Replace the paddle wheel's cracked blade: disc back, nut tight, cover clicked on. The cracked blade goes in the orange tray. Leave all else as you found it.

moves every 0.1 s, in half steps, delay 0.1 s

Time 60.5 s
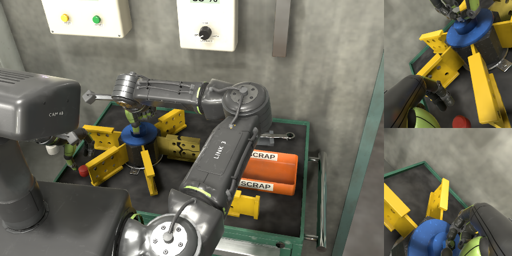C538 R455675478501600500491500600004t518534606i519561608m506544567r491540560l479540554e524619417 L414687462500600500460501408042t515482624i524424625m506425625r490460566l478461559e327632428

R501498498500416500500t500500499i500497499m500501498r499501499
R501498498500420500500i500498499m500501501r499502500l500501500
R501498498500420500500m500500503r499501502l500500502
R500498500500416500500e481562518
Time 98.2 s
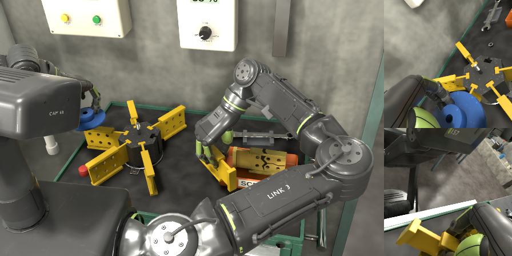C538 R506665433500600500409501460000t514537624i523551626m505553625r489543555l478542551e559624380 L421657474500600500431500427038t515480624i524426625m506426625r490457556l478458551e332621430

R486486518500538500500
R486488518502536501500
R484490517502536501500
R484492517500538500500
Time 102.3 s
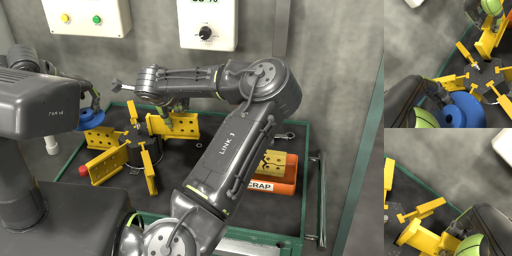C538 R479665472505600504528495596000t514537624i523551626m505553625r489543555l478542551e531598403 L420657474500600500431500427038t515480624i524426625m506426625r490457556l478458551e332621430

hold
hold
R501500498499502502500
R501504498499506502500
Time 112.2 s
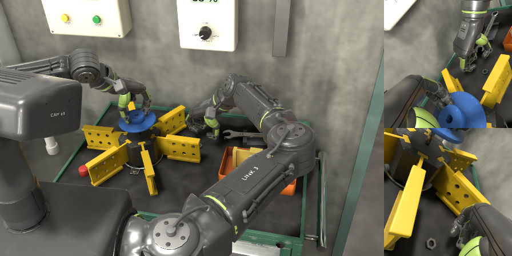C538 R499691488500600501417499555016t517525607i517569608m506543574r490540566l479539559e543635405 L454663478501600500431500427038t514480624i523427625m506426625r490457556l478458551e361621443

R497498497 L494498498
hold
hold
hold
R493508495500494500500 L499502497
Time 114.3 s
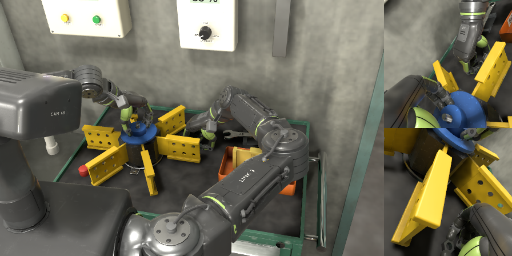C538 R496702486500600500411500546006t518530607i519559609m506543574r490540566l479539559e541640407 L453674478501600499431500427039t515480624i523427625m506426625r490457556l478458551e360626444

Rt501504497i501496496m500500498r500500497l500500498 L496500498t500501500i500499500m500499500
Rt501508496i501493495m500500497 Lt500503500i500497500m500497500
Rm500500497r500500497l501500497 Lt500505500i500495500m500495500
Rt500508496i502490495m500500497r500500497 L499498497t500510500i500490500m500491500r500500503l501502502
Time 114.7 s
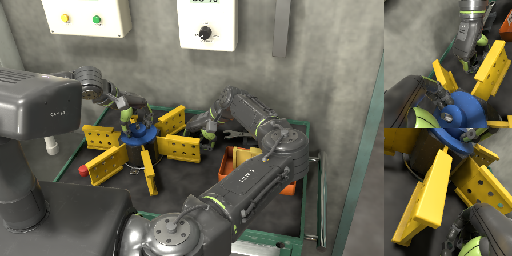C538 R496702486500600500411500546005t518532606i518560608m506543571r490540564l478540557e541640407 L453675478501600500431500427044t514483625i524424625m506424626r490457556l478458551e360627444

Rt500508496m500500497r500500497l501501498 Lt500507500i500494500m500494500r500501504l500502505
Ri502489495m500500497r500500497l500501498 L499498497r500502507l500501504
Rm500500497r500500497l500500498 Lt501500500l500501503
Rm500500497l500500498 Lr500500503l500500502
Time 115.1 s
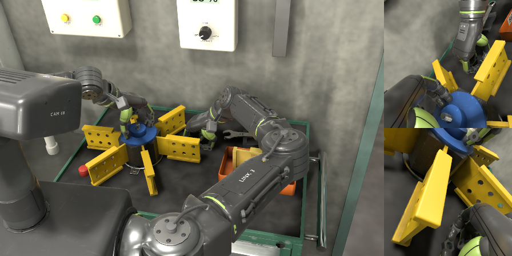C538 R496702486500600500411500546004t518532606i518560608m506543568r490540560l479540554e541640407 L453675478501600500431500427058t514490625i524417625m506417626r490459562l478460555e360627444

Rm500500497r500501497l500501498 Lr500500502
Lr500500502l501500502
Rm500501498l500501498
Ll501500502
Ri502489494m500501499r500501499 Lr500501501
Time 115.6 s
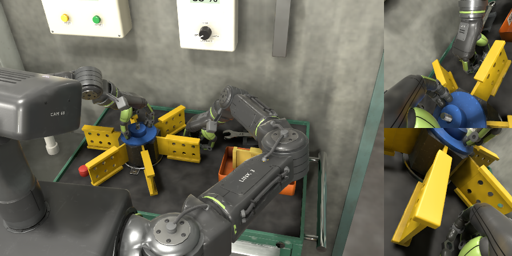C538 R496702486500600500411500546005t518532607i518560609m506544564r490541557l478541551e541640407 L453675478501600500431500427058t515490625i524417625m506417626r490459565l479461558e360627444

R498496499 L499496497l500500501
R498490499 L499486497
R497482497r499502499 L496470498t500495500i500505500m500505500
R497476497500498500500 L493448497502498501500e498470495
R499468497500494500500 L482434490502496501500i500505500m500506500e491464492
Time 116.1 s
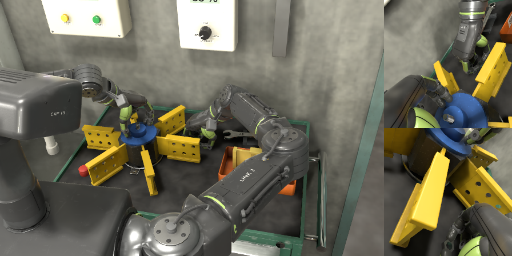C538 R496700486500600500411500546005t518532607i518560609m506545563r490542556l478542551e541639407 L453672478501600500431500427056t515489625i524418625m506418626r490460566l479461559e360626444

R499446497500488500500 L452450475500488500500t500496500i500504500m500504500e463472484
R497424497501484498500 L417478464500480500500t500496500e432488475
R494406498501480498500 L400494459500476500500t500496499m500502499e418494467
R493396497500476500500 L399498456500474500500t500500499
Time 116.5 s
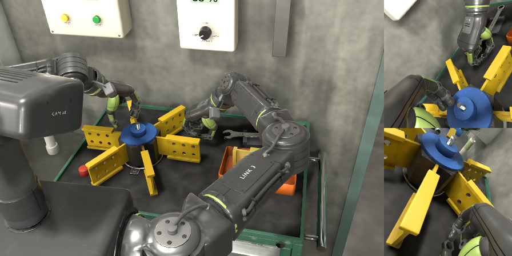C538 R496689486500600500408500538005t518532607i518560609m506545563r489543556l478542551e540635408 L444663474500600500438501422044t515483625i524424625m506424626r490460566l479461559e352620440

R486394496500472500500 L400500454500474500500t499500500m501500500
R475404493498468499500 L405506457499476502500m500499500
R448428489498466499500 L421522466497480501500
R422458484500466500500e447474532 L441542475497486501500
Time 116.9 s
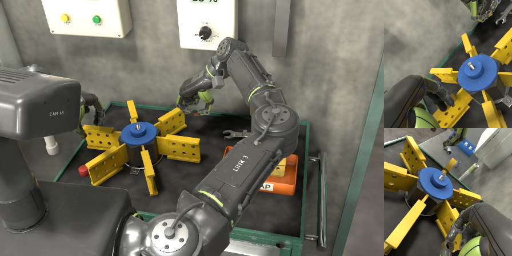C538 R493668486500600500402500519005t518532607i518560609m506545563r489543556l478542551e534627412 L423663465501600501454501411042t515482624i524424625m507425625r490460566l479461559e334620431

R403482482500466500500 L465558485499492502500
R398494480500466500500 L484564491500496500500e487528494
R396500479500468500500 L495568496500498500500e499524502
R399500480500470500500 L501566498
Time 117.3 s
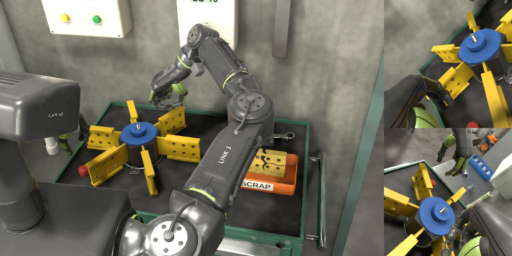C538 R473662482500600500400500493005t518532607i518560609m506545563r489543556l478542551e523623419 L414674462501600500460501408042t515482625i524424625m506424625r490460566l479461559e327626427

R412502482500472500500 L503552497
R433504484500478500500 L502532496
R464514489499488502500 L502514496
R490520493
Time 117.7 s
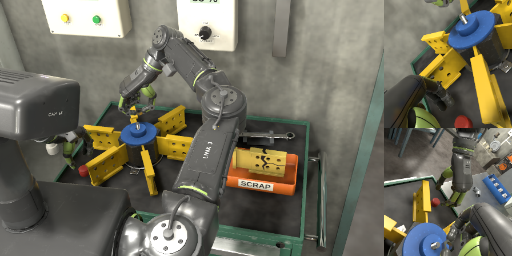C538 R454663479501600500404500473005t518532607i518560609m506545563r489543556l478542551e510624424 L414686462501600500461500408042t515482625i524424625m506424625r490460566l479461559e327631427

R502514496
hold
R502498496
hold
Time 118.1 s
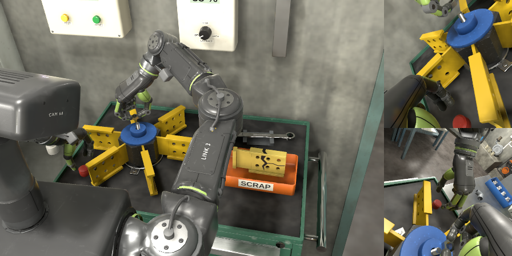C538 R453666479500600500404500471005t518532607i518560609m506545563r489543556l478542551e510626424 L414687461500600500461500408042t515482625i524424625m506424625r490460566l479461559e327631428

hold
hold
R505498498 L503498497
R506498496 L505498498
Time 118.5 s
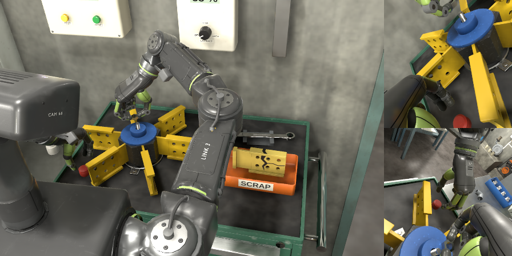C538 R452666479500600500404500471005t518532607i518560609m506545563r489543556l478542551e510626424 L414687461501600500461501408042t515482625i524424625m506424625r490460566l479461559e327631427

hold
hold
Rt499508496
hold
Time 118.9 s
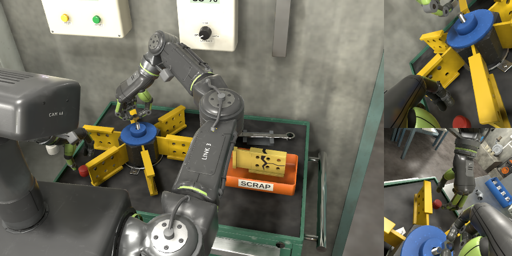C538 R453666479500600500404500471005t518532607i518560609m506545563r489543556l478542551e510626424 L414687462501600500461501408042t515482625i524424625m506424625r490460566l479461559e328631428

R503502497
R503508497501500498500
R503514497
R504514495
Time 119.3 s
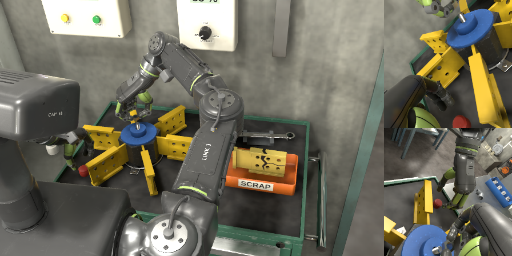C538 R453667479500600500404500471005t518532607i518560609m506545563r489543556l478542551e510626424 L414687462501600500461501408042t515482625i524424625m506424625r490460566l479461559e328631428

R504510495502500501500
hold
hold
hold
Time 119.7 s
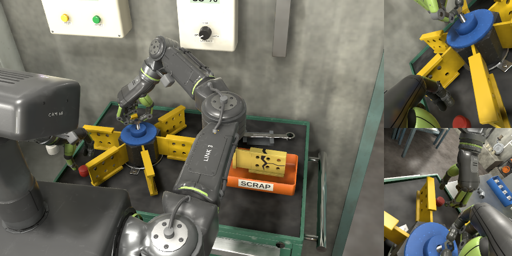C538 R453670478500600500404500471005t518532607i518560609m506545563r489543556l478542551e511628424 L414687462501600500461501408042t515482625i524424625m506424625r490460566l479461559e328631428

R503502499
R502508501
R501510498e495500502
R502510496
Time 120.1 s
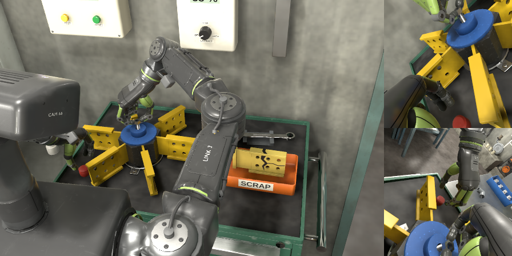C538 R453671479500600500404500471005t517532607i518560609m506545563r489543556l478542551e511628424 L414687461501600500461501408042t515482625i524424625m506424625r490460566l479461559e328631428

R503506497500500500500
R503502499
hold
hold
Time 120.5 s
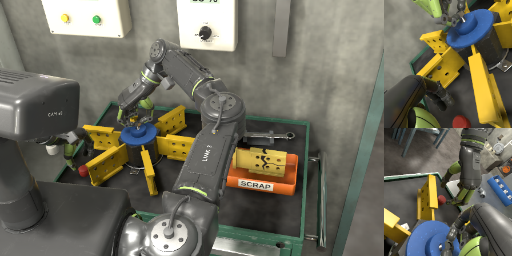C538 R453672479500600500404500471005t518532607i518560609m506545563r489543556l478542551e511628424 L414687461501600500461501408042t515482625i524424625m506424625r490460566l479461559e328631428

R503502499
R503506499
R505508498
R505508498500508500500
R506504501500544500500
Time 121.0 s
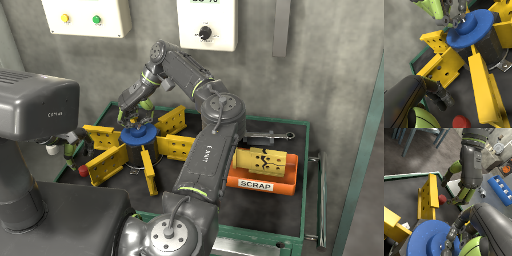C538 R453673479500600500404500471005t518532607i518560609m506545563r489543556l478542551e511629424 L414687461501600500461501408042t515482625i524424625m506424625r490460566l479461559e328631428

R508502501500582500500e579482464
R509502500501598503500e579464458
R507502499501596503500e554440460
R507500499499588502500
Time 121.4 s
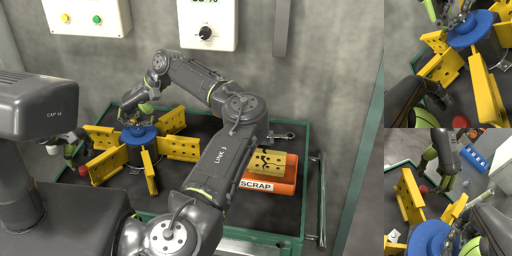C538 R454674479501600500402500519005t518532607i518560608m506545563r489543556l478542551e524624418 L414687461501600500461501408042t515482625i524424625m506424625r490460566l479461559e328631428

R505500498499580502500
R505500498499574502500e484416478
R504500495500572500500
R504500495500570500500
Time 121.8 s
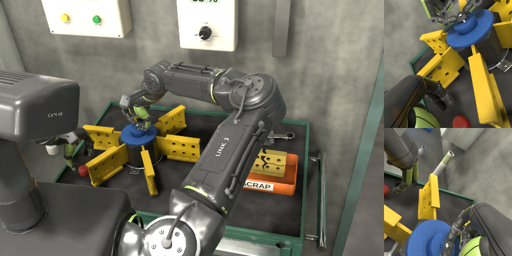C538 R454674479500600500431500572005t518532607i518560608m506545563r489543556l478542551e526608412 L414687461501600500461501408042t515482625i524424625m506424625r490460566l479461559e328631428

R504500495500570500500e452448495
R502500494500578500500e466488509
R502500494499588502500e461504520
R502500494501594503500e456522531
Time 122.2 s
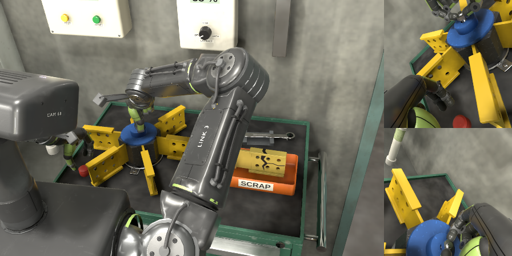C538 R455674478501600500478500597005t517532607i518560608m506545563r489543556l478542551e517596411 L414687462501600500461501408042t515482625i524424625m506424625r490460566l479461559e328631428

R501500494500602500500e442530538
R500500496499606502500
R500500496499606502500
R500500496499606502500
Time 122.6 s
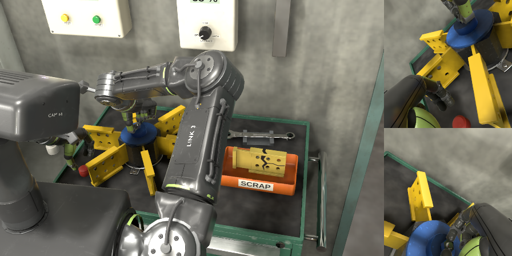C538 R455674478500600500549500587005t517532607i518560609m506545563r489543556l478542551e504600417 L414687462500600500461501408042t515482625i524424625m506424625r490460566l479461559e328631428

R499500497499606502500e426560535
R500500496500582500500t500504498i501494497e451570533
R501502494499540502500t501500500i500499500
R500502496499512502500t501497501i500502500
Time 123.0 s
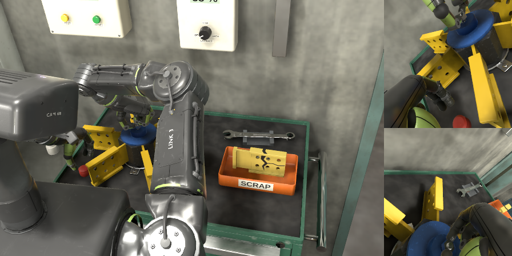C538 R454674478501600500594499534005t516532607i518560609m506545563r489543556l478542551e490610424 L414687462501600500461501408042t515482625i524424625m506424625r490460566l479461559e328631428

Rt500495501i499504500
Rt500494500i499507499m500499503r500499502l500499501
R502498496t500498499m500500506r501496503l501497503
Ri500502499m500499507r500499505l501498505
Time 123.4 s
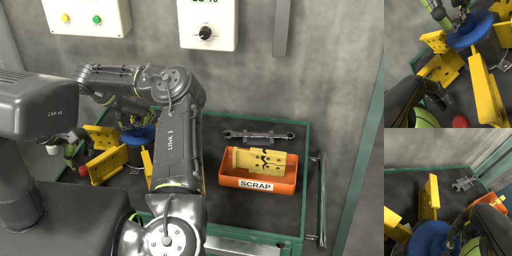C538 R454674478500600500596500528012t517527607i517564609m506544564r490543556l478541551e489611424 L414687461501600500461501408042t515482625i524424625m506424625r490460566l479461559e328631428

Rm500500506r500499504
Rm500500505r500501505l500500502
Rl500500502
Rm500500502r500501503
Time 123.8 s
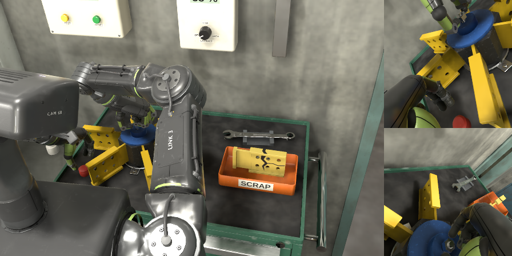C538 R454674478500600500596500529013t517527606i517566608m506544572r490541562l478539556e489611424 L414687462501600500461501408042t515482625i524424625m506424625r490460566l479461559e328631428

Rr500500502l501500502
hold
Rr500499501l500500502
R501500498r500499501l500500502e498512504
R501502498500476500500e524522506
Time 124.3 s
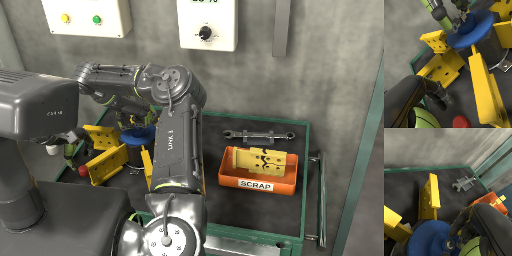C538 R454674478500600500596500529013t517527606i517567608m506544574r490541565l478539559e489611424 L414687462501600500461501408042t515482625i524424625m506424625r490460566l479461559e328631428

R503500499500434500500
R505498498500404500500e589506491
R505496498500396500500
R503498499500396500500
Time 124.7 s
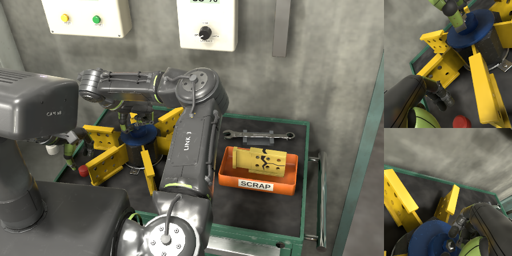C538 R454675478500600499569500572013t517527606i517567608m506544574r490540566l479539560e501613424 L414687462501600500461501408042t515482625i524424625m506424625r490460566l479461559e328631428

R501496498502394501500e591510472
R501498498500396500500
R503498499500398500500
R502498501502402501500e559526475
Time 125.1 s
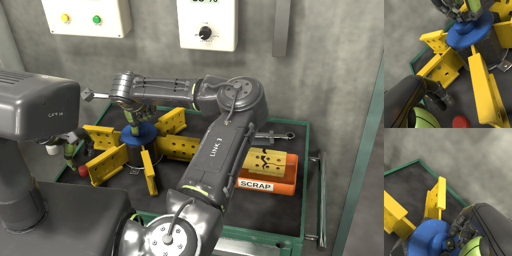C538 R454674478501600499498501600013t517527606i517567608m506544574r490540566l479539560e520616418 L414687461501600500461501408042t515482625i524424625m506424625r490460566l479461559e328631428

R502498501502412501500
R502498501500418500500
R502498501500418500500
R502498501500418500500
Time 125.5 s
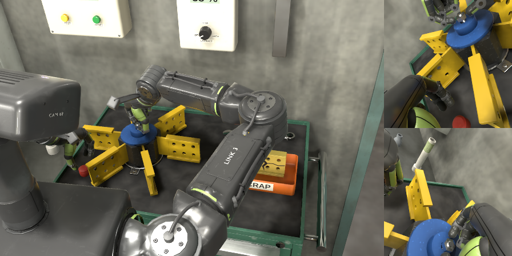C538 R454674479501600500438501578013t517527606i517567608m506544574r490540566l479539560e530622414 L414687461501600500461501408042t515482625i524424625m506424625r490460566l479461559e328631428

R500498500500416500500e483574519
R499500497501410498500e460578531
R501504498501402498500
R499502497500396500500
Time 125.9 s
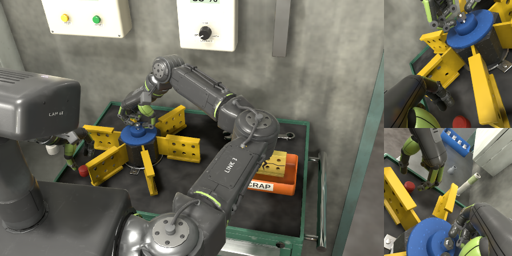C538 R454674479500600500403500524013t517527606i517567608m506544574r490540566l479539560e527635418 L414687462500600500461501408042t515482625i524424625m506424625r490460566l479461559e328631428

R496498494500402500500t500505500i500495500e402492540 Le504500502
R498498495500434500500
R502496496501470498500i501495500
R503498497501494498500
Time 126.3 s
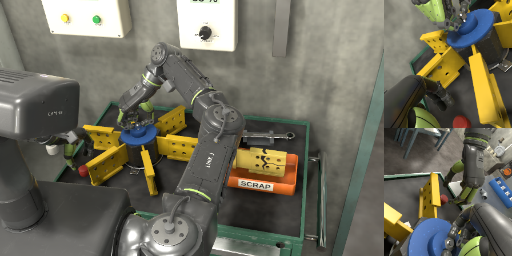C538 R453675479499600499406499467007t517531607i518563608m506544574r490540566l479539560e510636425 L414687462501600500461501408042t515482625i524424625m506424625r490460566l479461559e328631428

R503496497503514499500t501500499i501497499
R505498498503554499500t501507496i501491495m500500498r500500498l500500498
R505498498500588500500t502513493i503486492m500500497r500500497l501500497e588500468
R505496498501600503500t501510495i502489494m500500497r500500497
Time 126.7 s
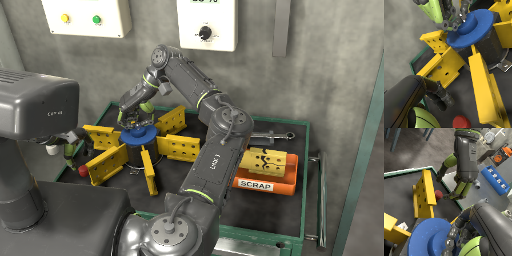C538 R454675479501600500400501491004t518533605i518560607m506544573r490540565l478539559e514637424 L414687462501600500461501408042t515482625i524424625m506424625r490460566l479461559e328631428

R505494498501596503500t501508497i501490496m500500497r500500497l501501497e568468464
R504494495501590503500t502506498i499492497m500500497r500500497
R503494497502586501500t501505498i500493497m500500497r500500497l500500498e530446476
R502496496502584501500t501502499i500495498m500500497r500500497l500500498
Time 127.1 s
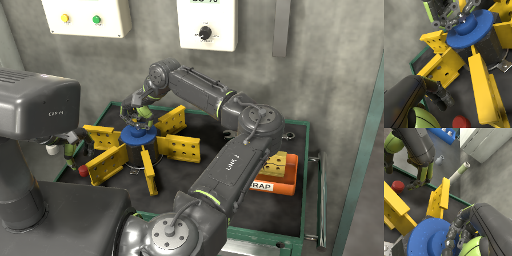C538 R454675479501600499417501556004t517533606i519560608m506544569r490540561l479540555e529631416 L414687461501600500461501408042t515482625i524424625m506424625r490460566l479461559e328631428

R502496496501582503500t501501499i500496498m500500497l500500498e497466497
R502496496501582503500t500500499i500497499r500501498l500501498e486488507
R500496496501590503500i500498499r499502500l500501500
R500496496499598502500m500500502r500501501l500500501
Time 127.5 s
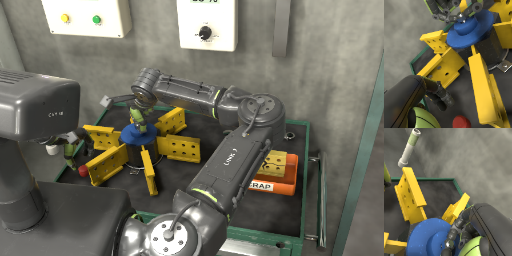C538 R455675478500600499465501594005t518532606i518560608m506544565r490541558l479540553e530624415 L414687462501600500461501408042t515482625i524424625m506424625r490460566l479461559e328631428

R500496496500604500500t500499500m500500503r500500503l500499503
R499496497500608500500i500498499m500500504e413478534
R497496497500608500500r500500503l501500502
R498498495500608500500t501502499r500500501
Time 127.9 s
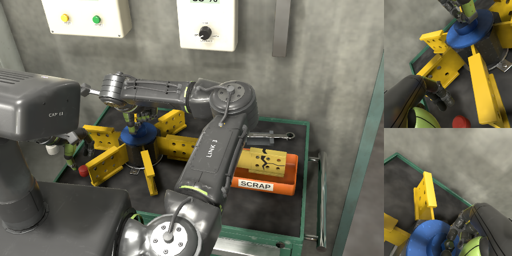C538 R455674478500600500540500591006t517531607i518560608m506543569r490541561l478540556e516619421 L414687461500600500461501408042t515482625i524424625m506424625r490460566l479461559e328631428

R500498496500608500500t501504498i500497498m500500499l501500500
R500500496499608502500r500500498l500500499
R500500496497584501500t500501499i500498499r500500499
R499500497497544501500t500499500i500500501m500500501r500500501l500500501
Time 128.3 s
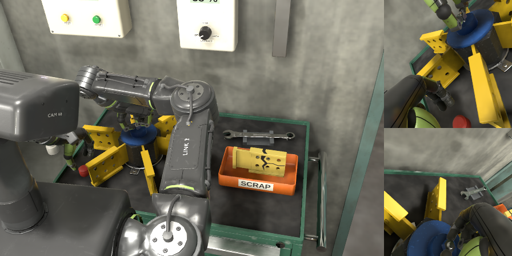C538 R454674478500600501593500537006t517532606i518561608m506543568r490541561l479540555e497622426 L414687461501600500461501408042t515482625i524424625m506424625r490460566l479461559e328631428

R501498498500488500500t500497500i500502500r500500501l500500501e503486497
R503498497500434500500t500494502i500504500e551464487
R504498495498402499500t500495500
R504498495498392499500t500499500i499503500m500500502r500500501l500500501
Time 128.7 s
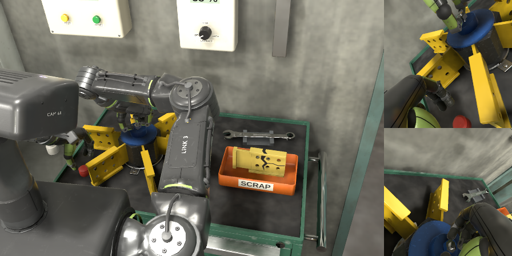C538 R454674478500600500583500556012t517527607i518564609m506543569r490541562l478540556e497619426 L414687462501600500461501408042t515482625i524424625m506424625r490460566l479461559e328631428

R503496499500392500500i499502499m500500503r500500502l500500502
R502496501500394500500i500501499m500500503
R502498501500394500500m500500503r500500502
R502498501500392500500l500500501
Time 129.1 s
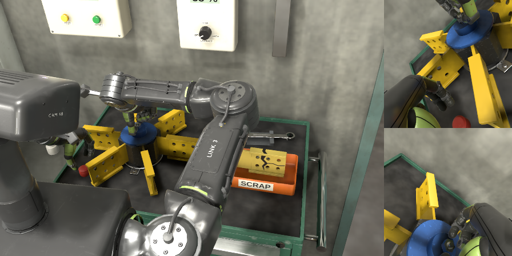C538 R455674478501600500518500598013t517527607i517566608m506543573r490541564l478540558e517619421 L414687462501600500461501408042t515482625i524424625m506424625r490460566l479461559e328631428

R503498499499398502500r500500502e559526473
R502498501499408502500r500499501
R502498501499414502500
R502500501500416500500l501499501
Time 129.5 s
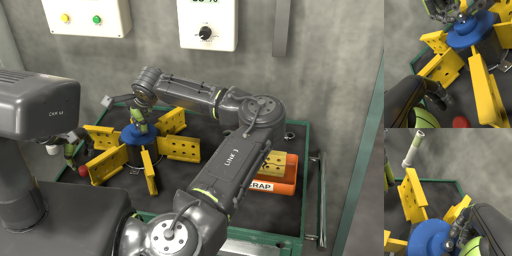C538 R454674478501600499447501585013t517527607i518566608m506543574r490540566l478540559e530624415 L414687461501600500461501408042t515482625i524424625m506424625r490460566l479461559e328631428

R500498500502418501500
R498498499502436501500
R501498498502468501500
hold
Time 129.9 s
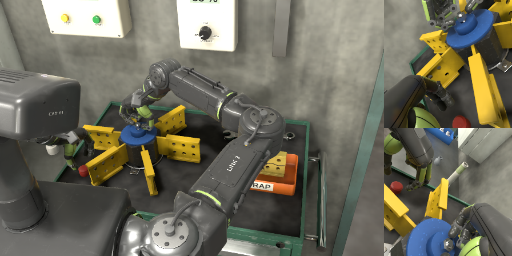C538 R454674479500600500412500548013t517527607i518566608m506543574r490540566l479539560e530632416 L414687462501600500461500408042t515482625i524424625m506424625r490460566l479461559e328631428

hold
hold
R501500498498460499500e475530518
R501500498499420497500
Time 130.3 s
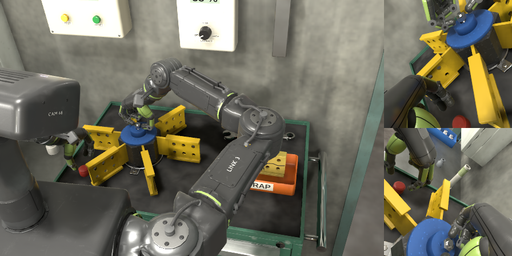C538 R454674479500600500410500544013t517527607i518566608m506543574r490540566l479539560e529633416 L414687461501600500461501408042t515482625i524424625m506424625r490460566l479461559e328631428

R498502499499400497500
R496498498500398500500t500504499i500497500
R496500494500424500500t500505499i500495500
R499498493500460500500
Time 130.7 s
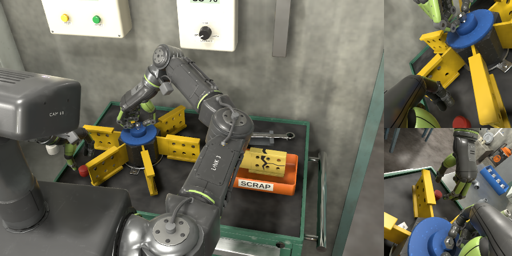C538 R454675479500600499403499475010t517529606i518565608m506543574r490540566l479539560e514638424 L414687462500600500461500408042t515482625i524424625m506424625r490460566l479461559e328631428

R504496495501488498500i500497500
R506496496500506500500t500499499i500498499
R505498498502542501500t501506497i501492496m500500498r500501498l500501498e548504486
R504498500503580499500t502512494i503486492m500500497r500500497l500500497
